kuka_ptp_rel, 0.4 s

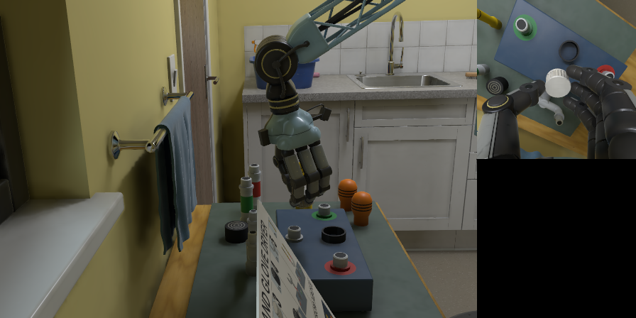R joints -33 51 -45 88 -146 -67 62, 748 56 203, -20 -3 -98, -15 99 0, 39, tips 0 -30 175, 30 24 177, 0 32 179, -30 24 177. Torso joints 523. Camera 1135 987 577, -25 -92 -29, -96 27 -3

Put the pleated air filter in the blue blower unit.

PTP_REL {A1 -5.59, A2 0.12, A3 -2.27, A4 7.60, A5 0.76, A6 5.08, A7 -12.18}
GRIP(24.5)
SET_thumb({thumb_x 0.0, thumb_y -5.8, thumb_z 1.9})
SET_index({index_x 0.0, index_y 2.8, index_z 1.0})
SET_middle({middle_x 0.0, middle_y 2.1, middle_z 0.9})
SET_ring({ring_x 0.0, ring_y 2.8, ring_z 1.0})
SET_torso({t1 -0.8})
